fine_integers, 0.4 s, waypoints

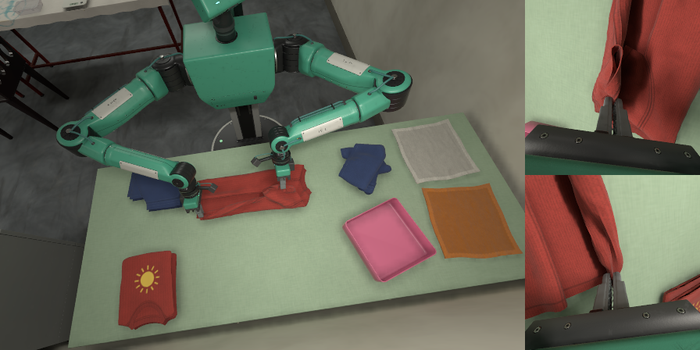R 587 -214 44, 41 0 -91, 91 0 41, 3. L 539 125 99, 41 -1 -91, -91 0 -41, 3. Base. Camera 865 58 947, -41 0 -91, 13 99 -6
58736,-21416,4403,19907,19881,4246,346,53943,12544,9917,-19843,19940,-4346,340,0,0,0

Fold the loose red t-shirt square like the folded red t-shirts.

57462,-21435,3622,19301,19290,5086,0,50726,12771,7107,-19296,19392,-5153,550,5,1,0
